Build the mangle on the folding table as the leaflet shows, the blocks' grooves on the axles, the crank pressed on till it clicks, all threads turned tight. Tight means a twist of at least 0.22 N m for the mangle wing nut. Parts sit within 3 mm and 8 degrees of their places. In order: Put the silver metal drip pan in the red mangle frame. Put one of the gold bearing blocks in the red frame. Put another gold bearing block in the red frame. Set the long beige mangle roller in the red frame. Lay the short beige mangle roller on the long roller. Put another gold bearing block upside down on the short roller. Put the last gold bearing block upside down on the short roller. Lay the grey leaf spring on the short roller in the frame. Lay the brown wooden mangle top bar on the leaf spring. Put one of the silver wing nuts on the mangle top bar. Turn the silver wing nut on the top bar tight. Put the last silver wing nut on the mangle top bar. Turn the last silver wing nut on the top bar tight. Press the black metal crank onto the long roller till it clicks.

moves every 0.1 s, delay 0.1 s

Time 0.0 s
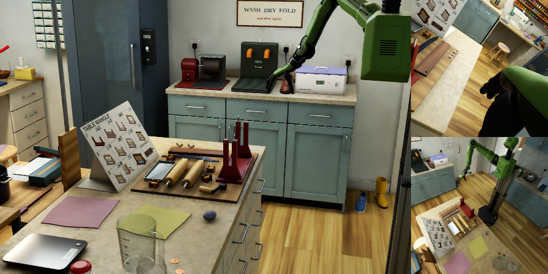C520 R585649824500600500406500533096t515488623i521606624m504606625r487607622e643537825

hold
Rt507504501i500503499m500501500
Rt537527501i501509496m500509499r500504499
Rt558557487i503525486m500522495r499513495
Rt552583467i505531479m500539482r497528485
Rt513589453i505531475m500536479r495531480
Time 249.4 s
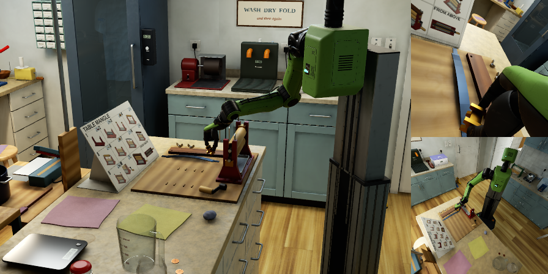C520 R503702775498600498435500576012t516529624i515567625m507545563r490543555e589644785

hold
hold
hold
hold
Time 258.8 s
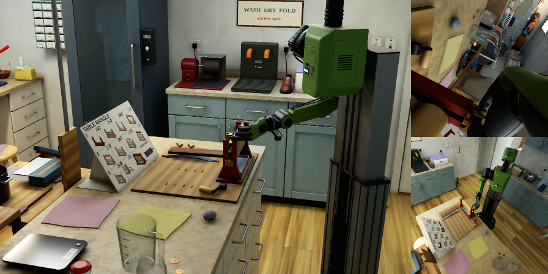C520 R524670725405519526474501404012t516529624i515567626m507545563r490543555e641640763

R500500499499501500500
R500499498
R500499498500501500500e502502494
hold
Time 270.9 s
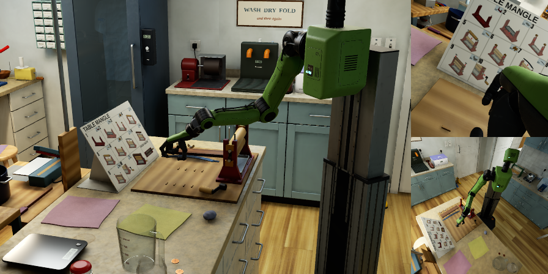C520 R461698728486598487408492537023t516520607i517574607m506543574r490540566e559652757

R497511527499517493500
R499511527499518493500
R500511527499518493500
R501510526500518494500
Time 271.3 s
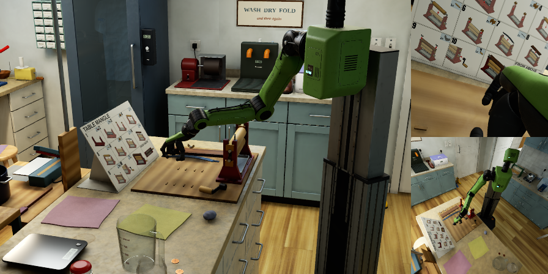C520 R461703739493599487420502560023t516520607i517574607m506543574r490540566e554650757

R503510527500517494500
R504509527500518494500
R505508527501518495500
R506507527501518495500
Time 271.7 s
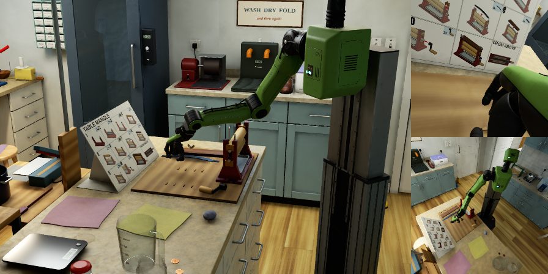C520 R463707750498599488439508579023t516520607i517574607m506543574r490540566e550648757

R508507526502518495500
R509506526502518495500
R509505526502518496500
R509504526503519496500
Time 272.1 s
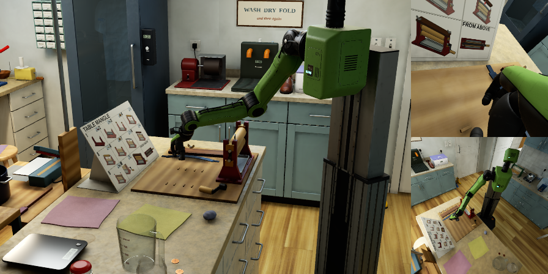C520 R466710760502600491462509592023t516520607i517574607m506543574r490540566e547646758

R511503525503519496500
R511501525503518497500
R511499525504518497500
R512498525504518497500
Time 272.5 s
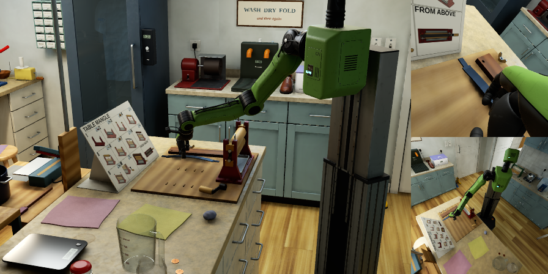C520 R471711771504600494489506599023t516520607i517574607m506543574r490540566e544644758

R512497523505518498500
R512497522505518498500
R511496520505516498500
R509494517504514499500
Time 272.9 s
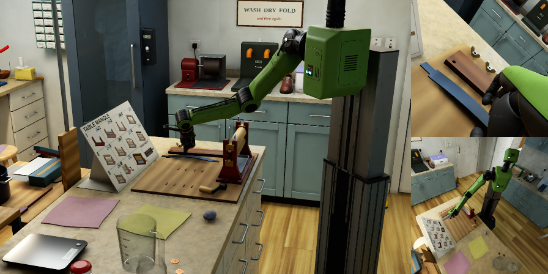C520 R475710780507600499515500599023t516520607i517574607m506543574r490540566e541642759

R507495513504510499500
R506496509503507499500
R504498505
R501499502501502500500
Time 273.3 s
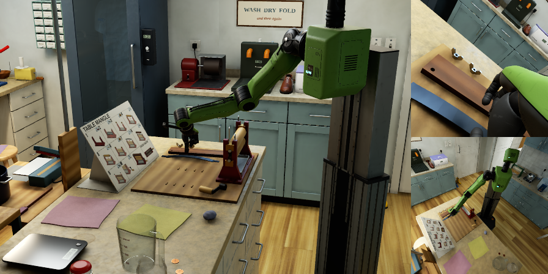C520 R478708785508600503526496597023t516520607i517574607m506543574r490540566e539640760

hold
R500499500500500500500
R500501500
R501507500500500502500
R501513499499500504500
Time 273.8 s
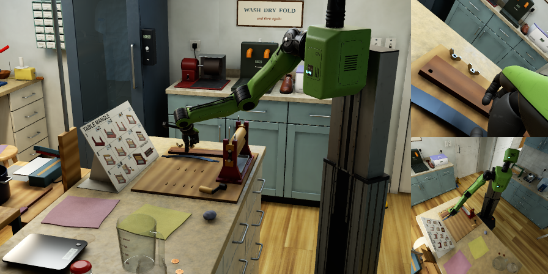C520 R478709785507600503526496596023t516520607i517574607m506543574r490540566e539640760

R502516500499500504500
R502516500499500504500
R501515500499500503500
R500513500499500502500
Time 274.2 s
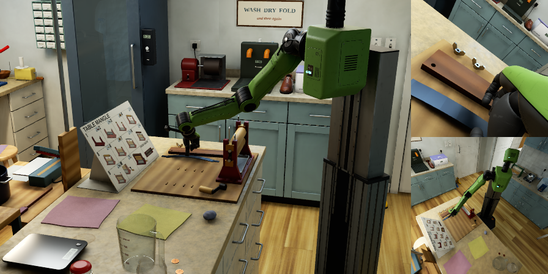C520 R478715785502600501527498596023t516520607i517574607m506543574r490540566e541642759

R500507500499500501500
hold
R500500500
hold
Rt501504500i500496500
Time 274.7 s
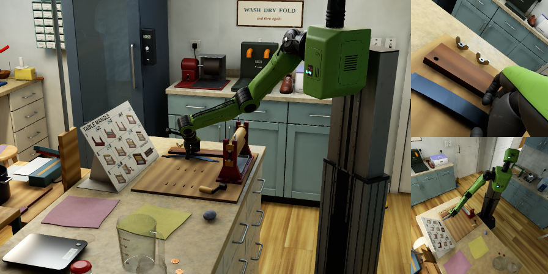C520 R478718785500600500527500596023t516520607i517574607m506543574r490540566e540642758

Rt501512500i501488501
hold
Rt501509500i502488500
Rt500501500i500497499
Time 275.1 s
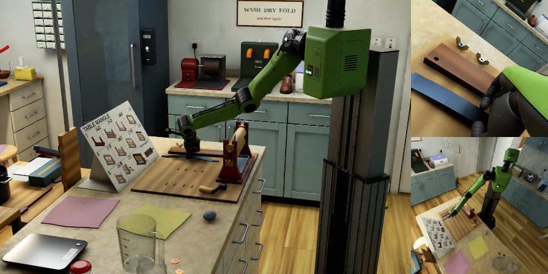C520 R478718785500600500527500596009t517529607i518564609m506543574r490540566e540642758

Rt500496498i501496497m500500499r500500499
Rt500500497i501493495m500500497r500500497
Rt500504496i502491495
Ri501493497m500500497r500500497
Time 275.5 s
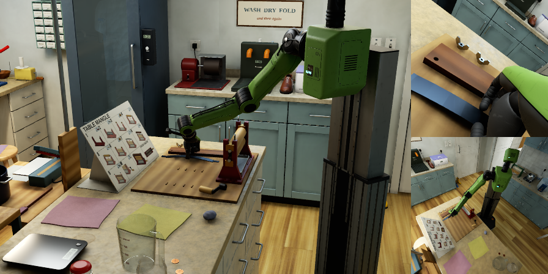C520 R478718785500600500527500596011t517527606i518562607m506543572r490540564e540642758

Rt501509497i502490497m500500497r500500497
Rm500500497
Rm500500497r500500497
R500501500i501489495m500500497r500500497
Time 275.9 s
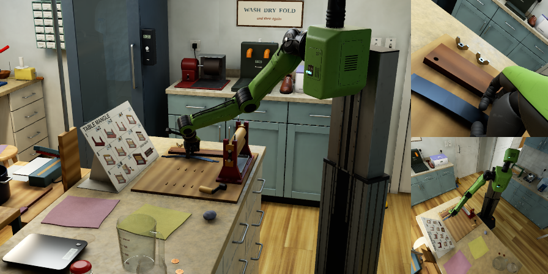C520 R478718785500600500527500596010t518528607i519562609m506544568r490540561e540642758

R500500500
R500493500501500500500m500500497r500501497
R499485498502499500500
R495482490501497501500
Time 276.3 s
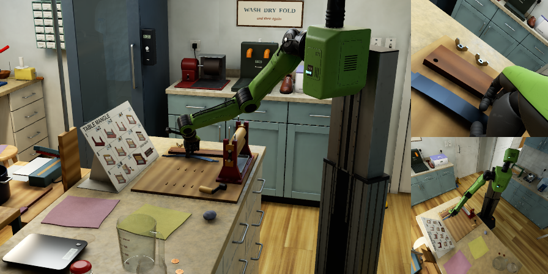C520 R478715785500600502526498596010t519528608i518562609m506544565r490541557e542642759

R491484479498495502500t499508495m500501498r500501499
R487486467496493504500
R484485458495490506500
R485484454494488506500m500501499r500501499
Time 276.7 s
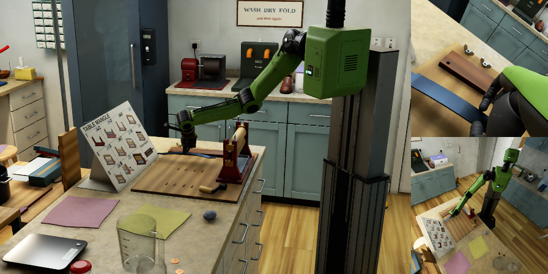C520 R473709772495600497516504599010t519528608i518562609m506545563r490542556e544644758

R487482454493487506500
R489479455494487507500
R490478455494486507500
R492478457494485507500
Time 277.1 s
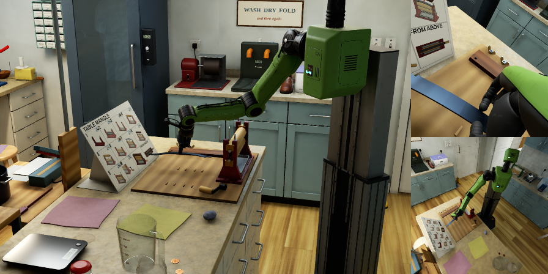C520 R467700753487598486496513599010t518528608i518562609m506545563r490543555e547647756

R494477460495485507500
R496478464496484507500
R497480469497483506500
R499483474499483504500
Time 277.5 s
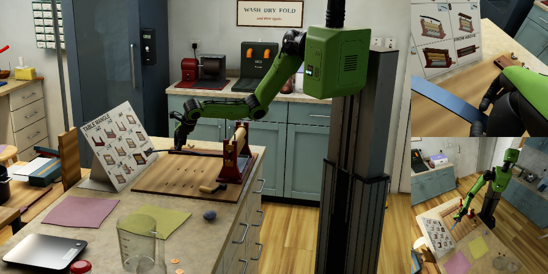C520 R465691738482596477471517594010t518528608i518562609m506545563r490543555e550649755

R500484477500483503500
R501487481501485502500
R501490485502487501500
R501493490502490500500
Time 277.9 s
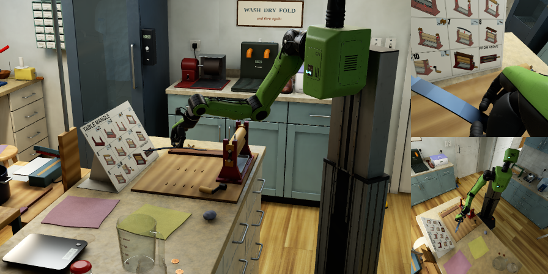C520 R465685730484595475450514586010t518528608i518562609m506545563r490543555e551650754

R501495493502493500500
R501497496501496500500
hold
R500500499
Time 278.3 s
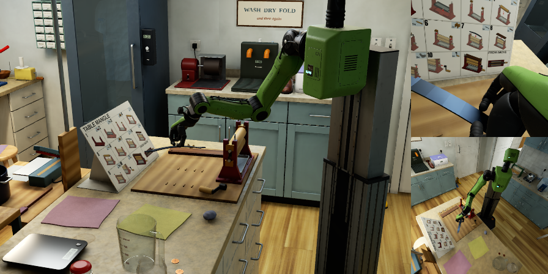C520 R466684728486596475445513582010t518528608i518562609m506545563r490543555e551650754

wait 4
R501500499
hold
R500499499500500500500
Rt498507495
hold
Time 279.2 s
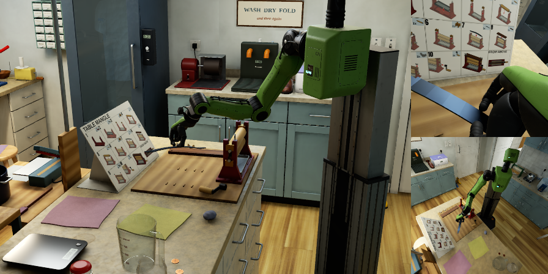C520 R466684728486596475445513582010t518528608i518562609m506545563r490543555e551650753

R501500500 B500500497
B500500488
B500500474
B500500459
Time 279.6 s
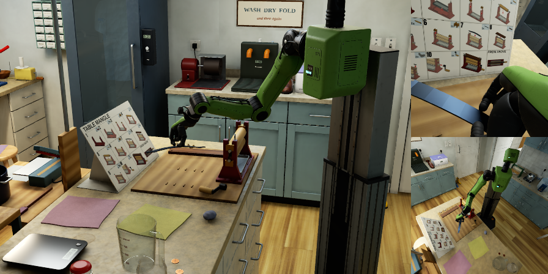C520 R466684731486596476446513583010t517528607i518562609m506545563r490543555e553650756

R501499502 B500500447
B500500437
B500500430
B500500425
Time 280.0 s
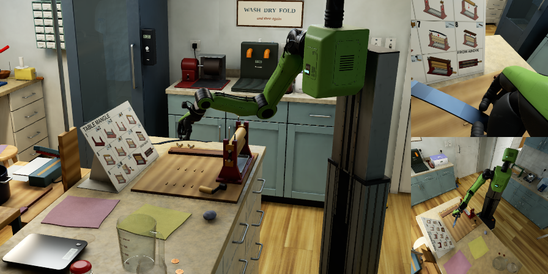C520 R474684756482596478461513591010t517528607i518562609m506545563r490543555e565650767

B500500423
B500500424
B500500427
B500500434
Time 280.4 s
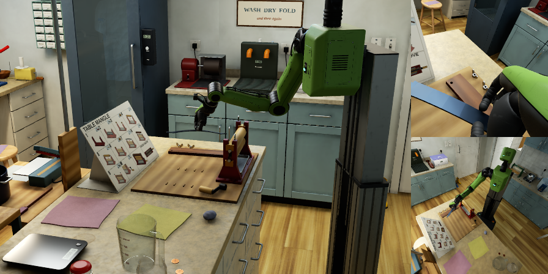C520 R491684787478596483482513597010t517528607i518563609m506545563r490543555e582650777

B500500443
B500500454
B500500466
B500500480
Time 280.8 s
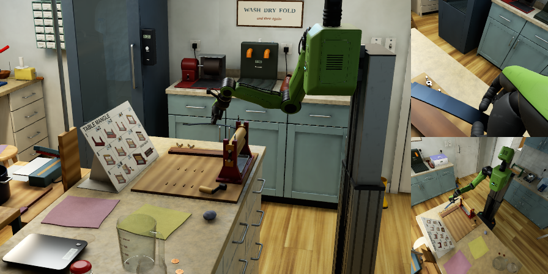C520 R507684806475596487498513599010t517528607i518563609m506545563r490543555e594650782

R499500499
hold
R499499499
hold
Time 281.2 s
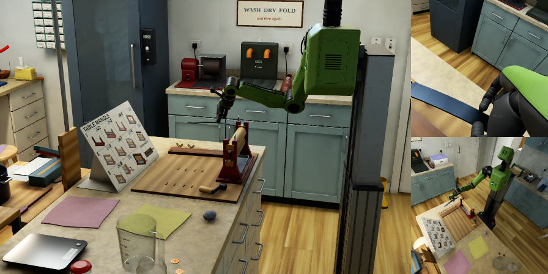C520 R509684809475596487500513599010t517528607i518563609m506545563r490543555e595650782

hold
hold
R501498491500496499500
R501497482500491498500
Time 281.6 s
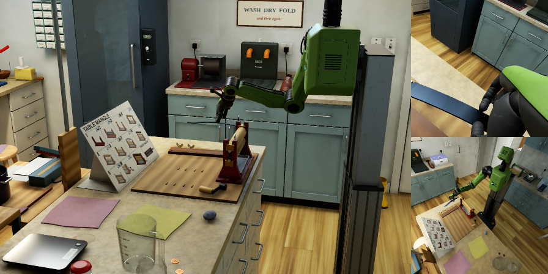C520 R509684808475596487499513599010t517528607i518563609m506545563r490543555e595651782

R501495477501487497500
R501494476501484497500
R500493476502482497500
R500492477503481497500
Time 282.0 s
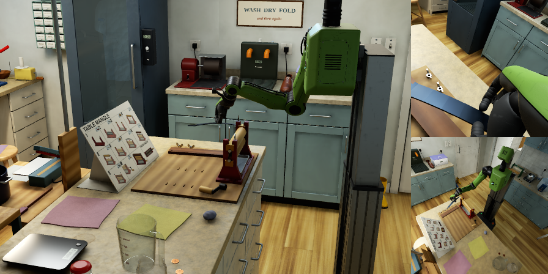C520 R510682799482597484480512597010t517528607i518563609m506545563r490543555e596653778

R500492478503481497500
R501492480504481497500
R501491481504482497500
R501491481505482497500
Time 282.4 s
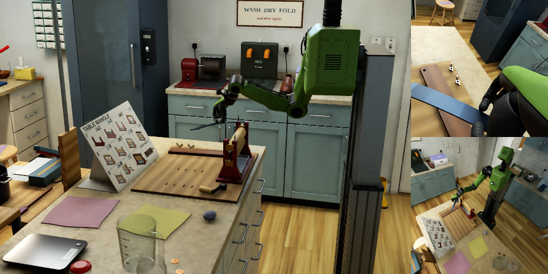C520 R511679791491599486454509588010t517528607i518563609m506545563r490543555e597654775

R502491481505482498500
R503490481505482499500
R503490481506482499500
R503489481506481499500
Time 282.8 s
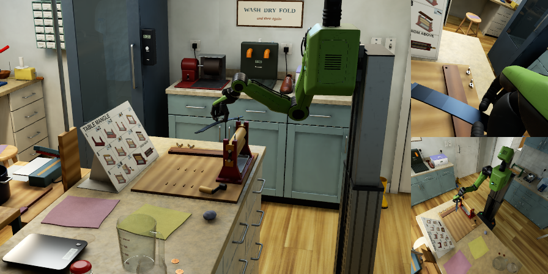C520 R512675783497600492433504574010t517528607i518563609m506545563r490543555e599656771

R504488480506482499500
R505487479506482500500
R507485478506482502500
R509483476506482503500
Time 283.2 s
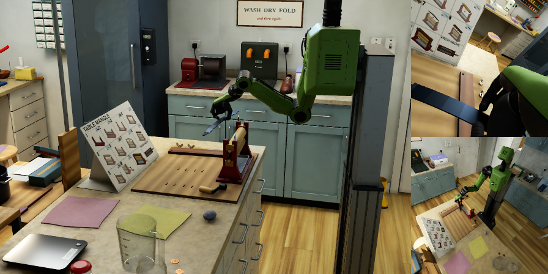C520 R514670776498600501415498553010t517528607i518563609m506545563r490543555e601658766

R514480471505483504500
R520481467504484503500
R524490468500488500500
R526501471497493496500
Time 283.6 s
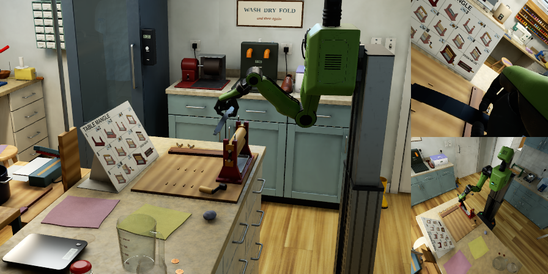C520 R520662764493599507405491531010t517528607i518563609m506545563r490543555e606661758

R522508479496496493500
R516510486496499493500
R508506493
R502502497499500498500
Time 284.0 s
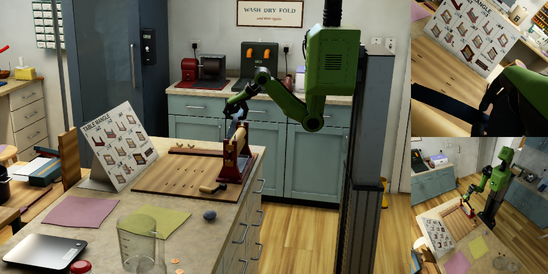C520 R529665756500600501404500527010t517528607i518563609m506545563r490543555e610662751

hold
hold
R491496499499500502500
R482491497498500504500
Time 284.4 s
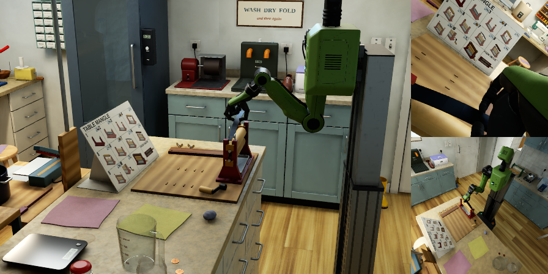C520 R529665756501600501404501527010t517528607i518563609m506545563r490543555e608662751

R477487493497500505500
R477485491496501505500
R482488491495502504500
R489492494496503503500
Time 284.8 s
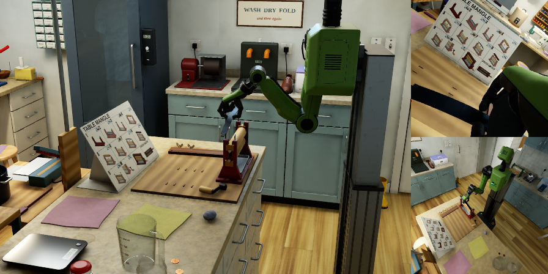C520 R519660753494600496404496528010t517528607i518563609m506545563r490543555e599662747

R495496497497502502500
hold
R500500499
hold
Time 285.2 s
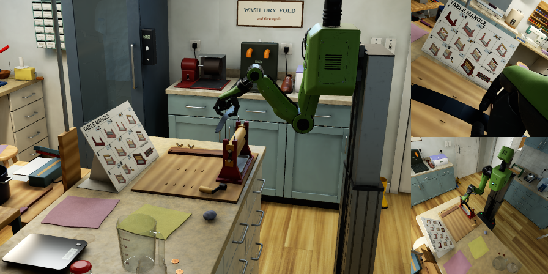C520 R517659751492599493405494530010t517528607i518563609m506545563r490543555e598662746

hold
B500500506
B500500517
B500500531
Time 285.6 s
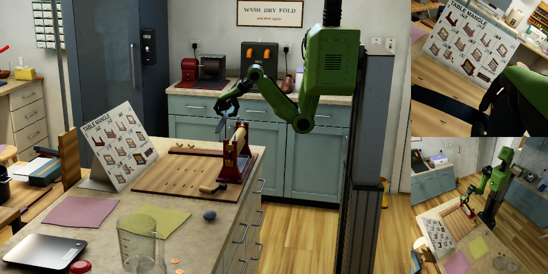C520 R517659750492599493404494529010t517528607i518563609m506545563r490543555e597662746

B500500543
B500500553
B500500562
R500499499 B500500569
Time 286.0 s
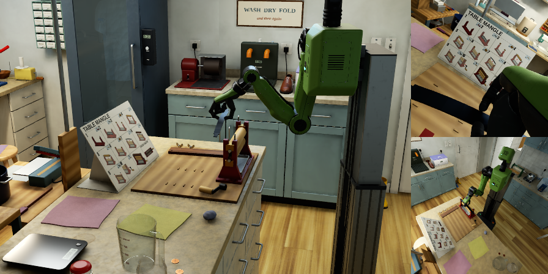C520 R510659736493599492401494516010t517528607i518563609m506545563r490543555e590662742

R500499499500499500500 B500500575
B500500578
B500500579
B500500579
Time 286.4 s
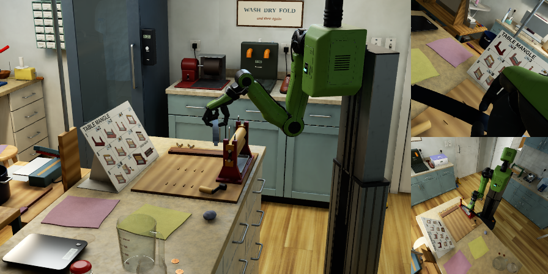C520 R504659711495599491400494494010t517528607i518563609m506545563r490543555e581662734

B500500576
B500500570
B500500563
B500500555
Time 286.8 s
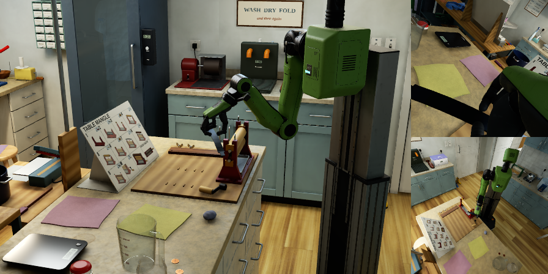C520 R504659685497599490404495472010t517528607i518563609m506545563r490543555e574662724

R500499500500500500500 B500500544
B500500532
R500500501 B500500520
B498500508
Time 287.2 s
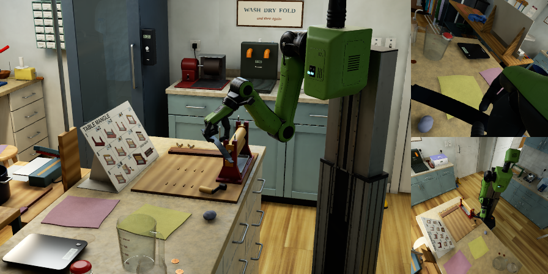C520 R506659671499599490408495461010t517528607i518563609m506545563r490543555e571662720

B489500501
R501499501 B474500499
B462500499
B461500500
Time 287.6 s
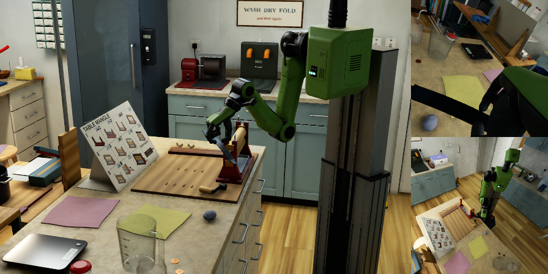C520 R511659674499600490408495460010t517528607i518563609m506545563r490543555e579662725

B470500500
B486500499
B498500493
B502500482
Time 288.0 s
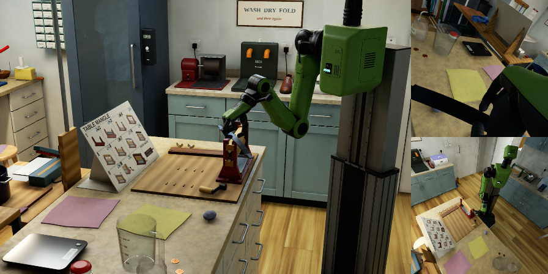C520 R522658681498599489408494461010t517528607i518563609m506545563r490543555e585662729

B501500468
R504498504 B500500456
B500500445
R501499502500501500500 B500500437
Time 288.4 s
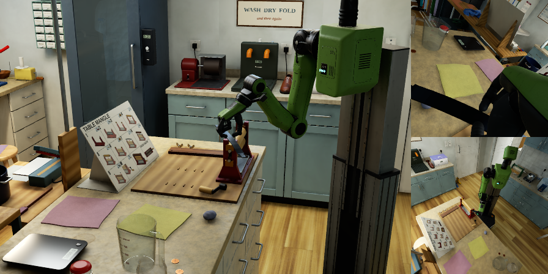C520 R519659692497599490405494470010t517528607i518563609m506545563r490543555e588662735

B500500430
B500500425
R501499500 B500500422
B500500421
